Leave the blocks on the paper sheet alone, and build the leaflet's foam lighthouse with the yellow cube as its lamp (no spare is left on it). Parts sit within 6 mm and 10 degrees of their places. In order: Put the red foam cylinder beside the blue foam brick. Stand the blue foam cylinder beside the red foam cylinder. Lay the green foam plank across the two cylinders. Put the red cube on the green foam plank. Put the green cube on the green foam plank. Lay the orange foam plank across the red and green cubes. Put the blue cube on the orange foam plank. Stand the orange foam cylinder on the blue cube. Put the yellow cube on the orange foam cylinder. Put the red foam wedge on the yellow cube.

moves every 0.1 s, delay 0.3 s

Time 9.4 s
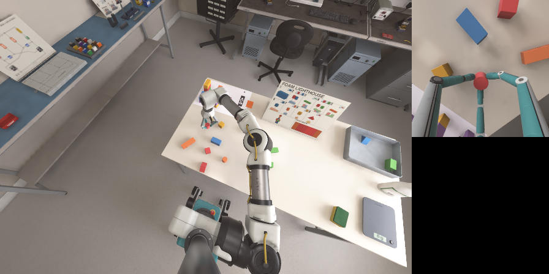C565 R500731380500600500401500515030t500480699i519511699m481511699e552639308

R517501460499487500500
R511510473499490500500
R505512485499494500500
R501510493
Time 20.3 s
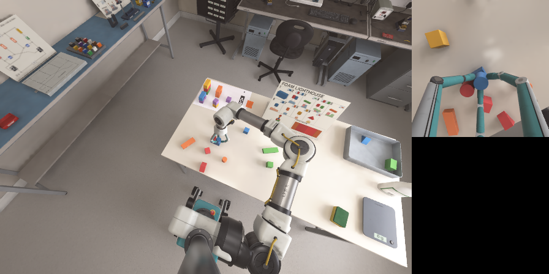C565 R518732353500600500501500400030t500480699i519511700m481511700e584635298

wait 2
Rt500502499i497498499m503499499
R499499500t500501500i500501500m500500501
Rt500499500i501501500m499501500
Rt500498500i501501500m499501500
Rt500497500i502501500m498501499
Rt500497500i503501500m498501500
Rt500492500i507504500m493504500
Rt500491500i507503500m493504500
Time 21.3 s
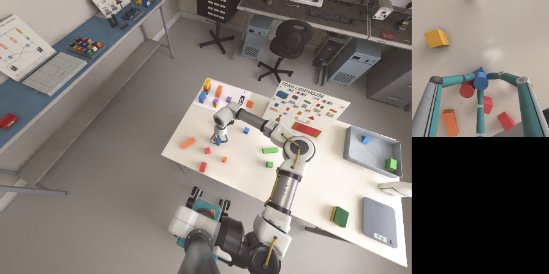C565 R518732353500600500501500400033t500478699i520512700m480512700e583635298

R499496499t500498500i501500500m498501500
R499487499t500496500i503502500m497502500
R502477498t500492500i507504500m493504500
R516472496t500485500i513507500m487507500e515486488
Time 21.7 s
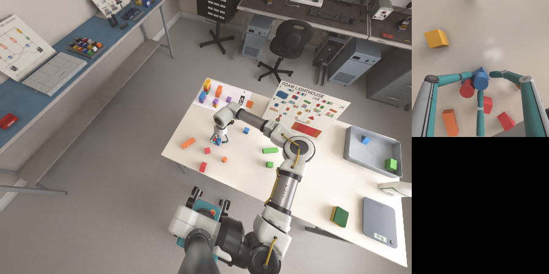C565 R518732353500600500501500400049t500469699i527516700m473516700e583635298

R533473493500499500500t500483500i515509500m485508500e526485481
R551480490t500484500i515509500m485508500e538488473
R563488487
R570494486499498500500t500495500
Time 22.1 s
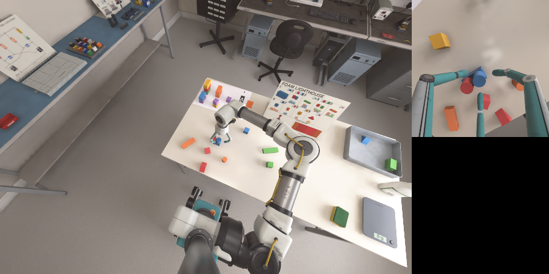C565 R521726352500600500501500400070t500458699i536520700m464521700e585633297

R572498485
R573501485499498500500
R572503486
R572504485500498500500e538508460
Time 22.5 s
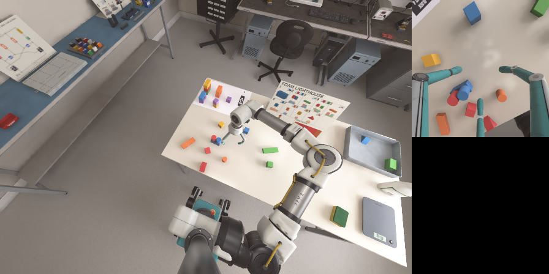C565 R540723349500600500503500400097t500445699i548528700m452527700e598630287

R572504486e534508461
R572504486500498499500e531508461
R572506485e528511463
R572508485500498499500e526511462
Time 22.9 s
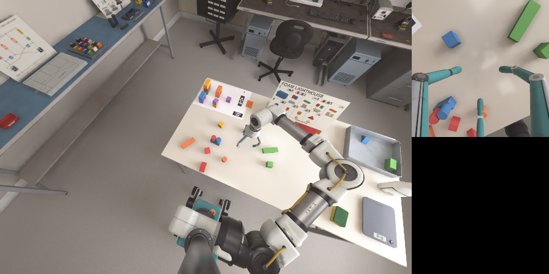C565 R563724345499600500505500400097t500445699i548528700m452527700e612632275

R571509485e523512464
R566511486e519513469
R558513488500499499500e515514475
R544515491e510513484
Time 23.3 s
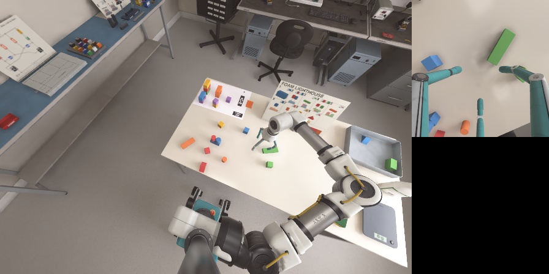C565 R586726340500600500507500400097t500445699i548528700m452527700e621634262

R530515494500499499500e506510491
R516510497
R507505498
hold
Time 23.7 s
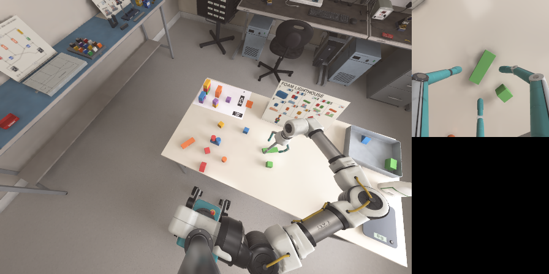C565 R604731337500600500508500400097t500445699i548528700m452527700e626638253

R499500499500500500500
hold
Rt500501500m501500500
R498505500t500506500i495497500m505497500
R498515499t500512500i490494500m510494500
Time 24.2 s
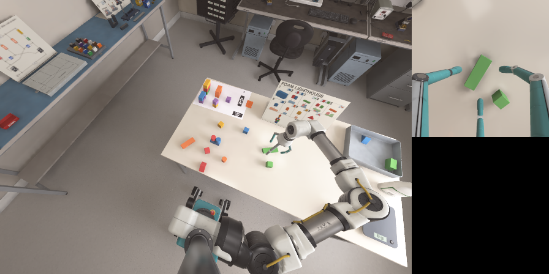C565 R608733336500600500508500400097t500445699i548528700m452527700e627639252

R498523499500499500500t500512500i490494500m510494500
R499527499t500512500i490494500m510494500
R499523500t500512500i489494500m511494500
R498517499t500512500i489494500m511494500
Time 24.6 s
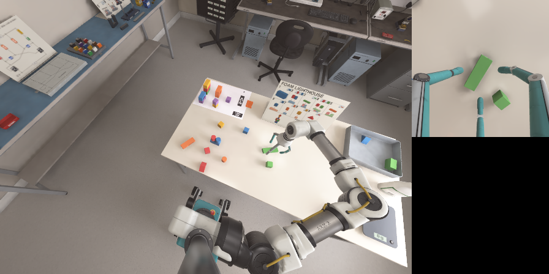C565 R607735337500600500508500400086t500451700i544525700m457525700e627640252

R498509500t500505500i489494500m510494500
Rt500505500i495497500m505497500
R499501499t500502499i498499499m501499499
Rt500506499i497498499m503498499
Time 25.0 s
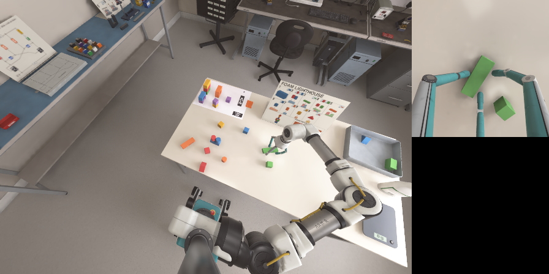C565 R607743336500600500509500400055t500467700i530517700m471517700e627644253

Ri497497499
Ri497496499m504497499
R499497500m503496499
R498489500500501500500
R493479501500502500500
R479472503500504500500
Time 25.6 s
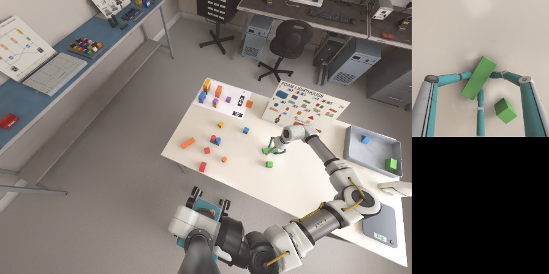C565 R607744336500600500509500400045t500470699i524515699m476515699e627644253

R463471506500506500500
R448473508500509499500e488485520
R439476511500510499500e484484526
R434478511500511500500e481485530
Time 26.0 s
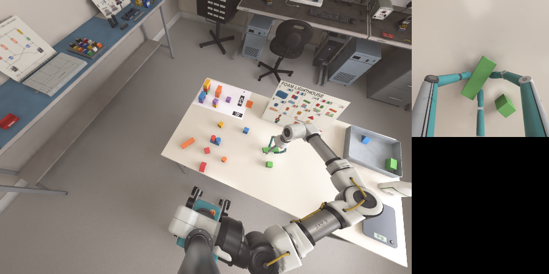C565 R604738337500600500506500400045t500470699i524515699m476514699e626641254

R432480511500511500500e479486531
R432482511500511500500e476486533
R431483511500511500500
R431485511500511501500
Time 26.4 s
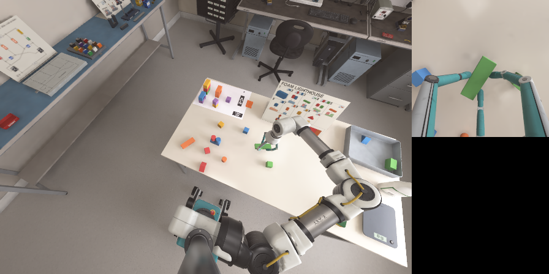C565 R588732340500600500497500400045t500470699i524515699m476514699e622637261

R431486511500511501500t500505499i499496500m502496500
R431486511500511501500
R430486512500511500500
R430487512500511500500e460491535
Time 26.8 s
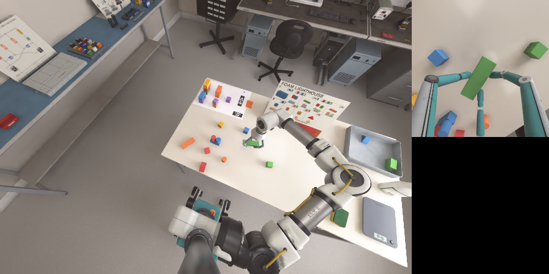C565 R567726344500600500485500401045t500470699i524515699m476514699e614632271

R430488512500511500500e458491533
R430490511500511500500e455491532
R431491511500510501500
R435496510501510501500
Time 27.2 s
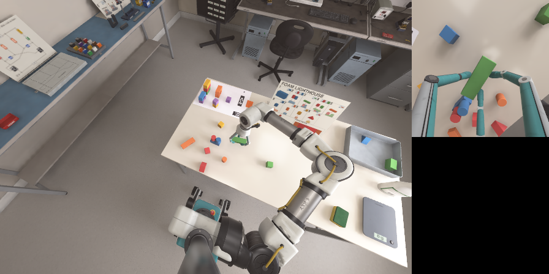C565 R545722348500600500472500404045t500470699i525514700m476514699e602629283

R443499510501509501500
R457506506501507500500
R471510504500505500500
R484510502
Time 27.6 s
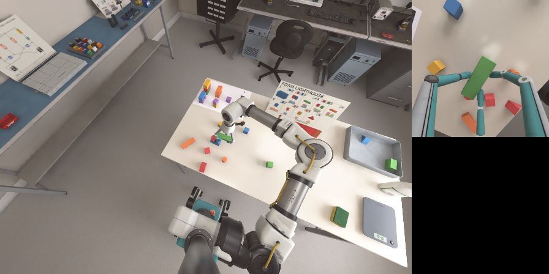C565 R524720351500600500462500408045t500470699i525514700m476514699e588626293

hold
hold
hold
R499499499
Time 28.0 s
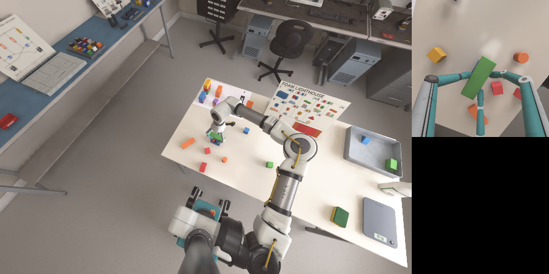C565 R513722353500600500455500411045t500470699i525514700m476514699e580628298

R499501499
R499503499
R498505499
R498506499
R498507499
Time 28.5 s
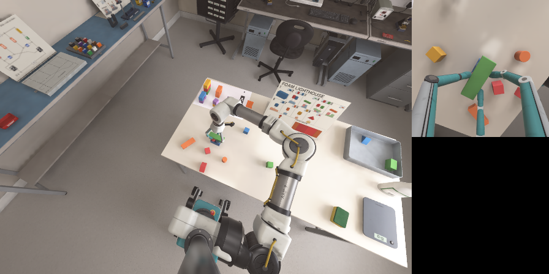C565 R513723353500600500455500411045t500470699i525514700m476514699e580628298

R499507499
hold
hold
hold
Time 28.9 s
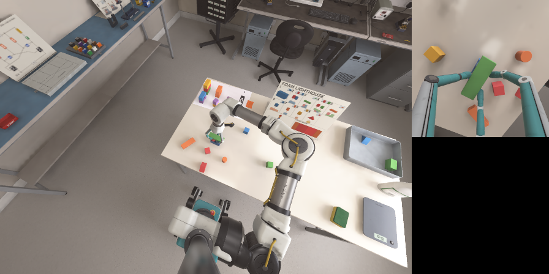C565 R513725353500600500455500411045t500470699i525514700m476514699e579630298

Rm501497499
Rt500502500i499499500m500499500
Rt500499500i501500500m499500500
Ri501501500m499501500
Rt500498500i502501500m498501500
Rt500498500i503501500m497501500
Rt500496500i505502500m495502500
Rt500491500i508504500m491505500
R499497500500501499500t500493500i507504500
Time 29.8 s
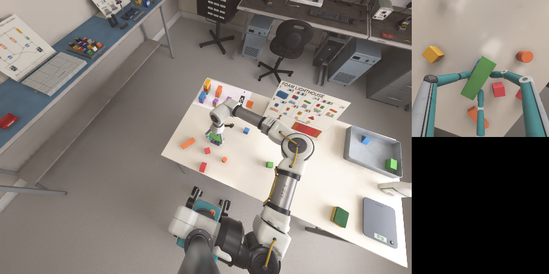C565 R513726353500600500455500411049t500468700i526516700m475515699e579630299

R499489500
R498480499500503500500
R495475495500508500500
R491475490500514500500
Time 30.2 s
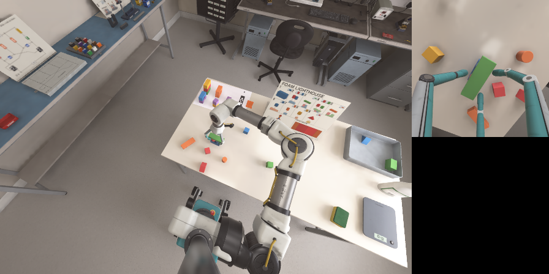C565 R513726353500600500455500411066t500460700i534520700m466520699e579630299

R486479484500520500500
R481484479500523500500
R478489475500525500500
R477495474500525500500
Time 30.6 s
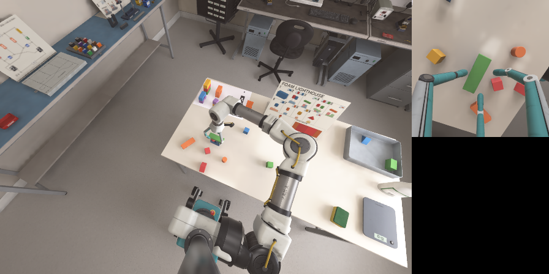C565 R511719351500600500446500416068t500460700i535520700m465520699e579626297

R477503474500525500500
R480512476500526500500
R483521481500526500500
R487527486500525500500e489501505
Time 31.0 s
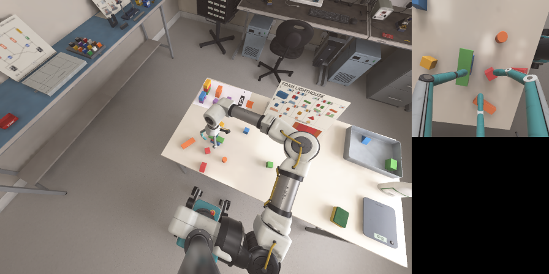C565 R505716344500600500426500433068t500460700i535520700m465520699e577621297

R491528491500523500500e490505506
R494527494500521500500
R496523496500518500500
R498518498500514500500
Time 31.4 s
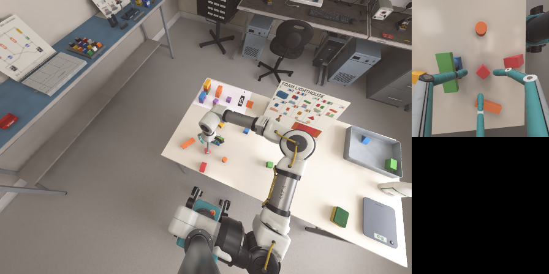C565 R500723338500600501410500456068t500460700i535520700m465520699e574620298

R499511499
R499505499500504500500
hold
hold
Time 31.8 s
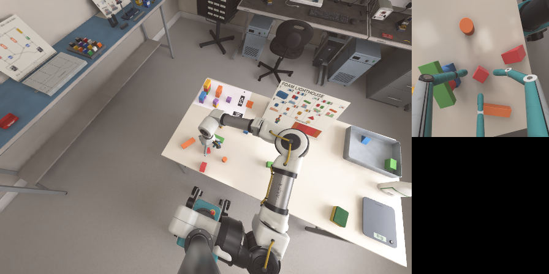C565 R499730338500600500403500475068t500460700i535520700m465520699e571622299

hold
R499508499t500505500i495497500m504497500
R499518499
R499524499t500501500i499500500m500499500
R499525500t500505499i494496499m506496499
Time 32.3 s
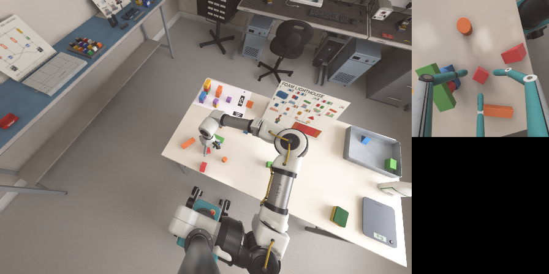C565 R499732338500600500403500477066t500461700i534520700m466520699e571622300

R499519499t500501500i499500500m501500500
R499514499
hold
R499503500
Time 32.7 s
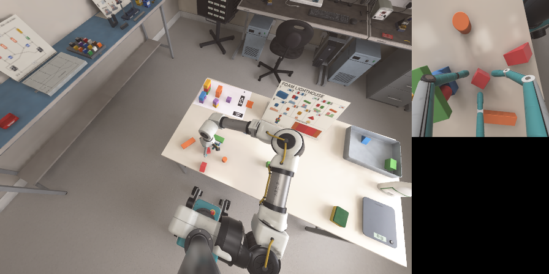C565 R499739337500600500403500477053t500466699i528516699m471516699e570627302

hold
hold
hold
Rt500506500i495497500m505497500
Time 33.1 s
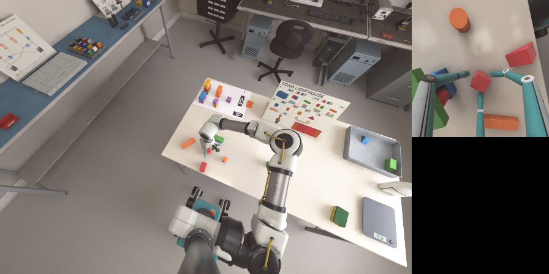C565 R499741337500600500403500477057t500465700i530518700m470518699e570628302

R499498499t500511500i490494500m509494500
Rt500512500i490494500m510494500
R499499499t500506500i496497500m505497500
Rt500502499i495497498m505498498
Rt500504498i491495497m508496497
Ri491496497
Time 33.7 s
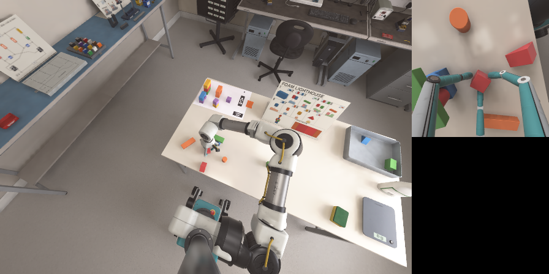C565 R499741337500600500403500477038t500475700i522513700m477513700e570628302

Rt500507499i490496498m509496498
Rt500506499
Rm510496498
R499495500500499500500i490495497
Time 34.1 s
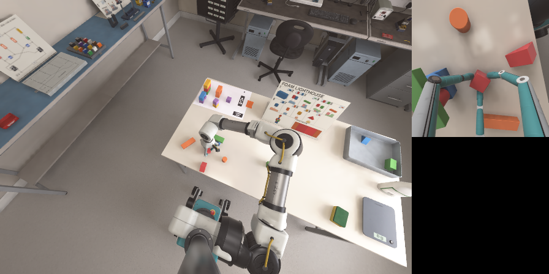C565 R499741337500600500403500477036t500477699i522511699m478512699e570628302

R499486500500498500500
R499476500500494500500
R499467500500488500500
R500462501500482500500
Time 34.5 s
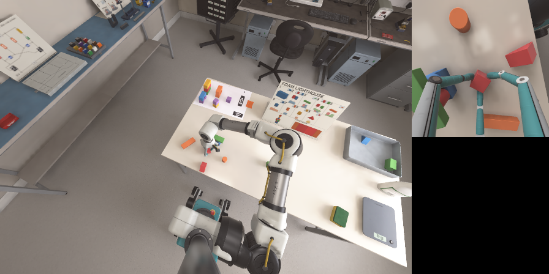C565 R499741337500600500403500476035t500478699i521512700m478512699e570628302

R500458503500478500500
R501456507500476500500
R502456511500475500500
R505458516500475499500
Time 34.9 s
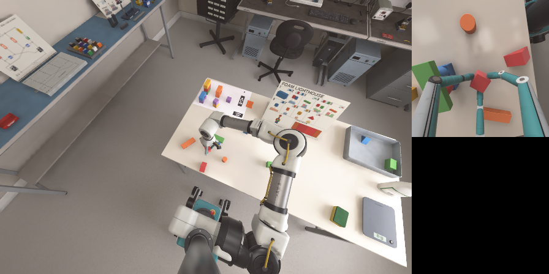C565 R499733338500600500406500466035t500478699i521512699m478512699e572624300

R507463522499475499500
R509471529499475499500
R511481536500475500500
R511491538500476500500
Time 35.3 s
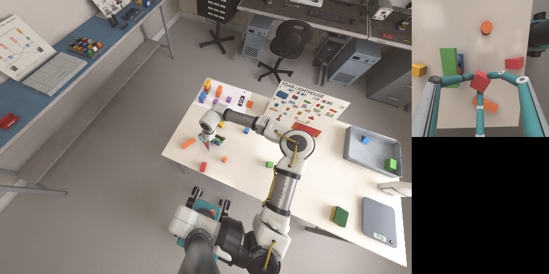C565 R500719341500600500418500442035t500478699i521512699m478512699e574620298

R511500536500477500500
R509508528500481500500i489496497
R505514518501485500500
R502513509501490500500
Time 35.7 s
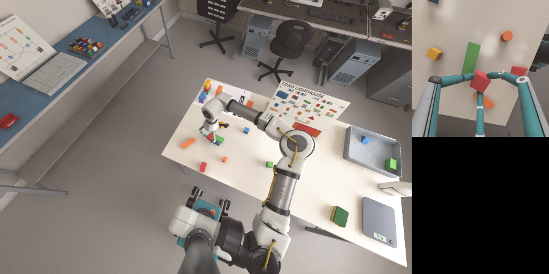C565 R504712351500600500437500422035t500478699i521512699m478512699e574622299

hold
hold
R499501500
R499500499
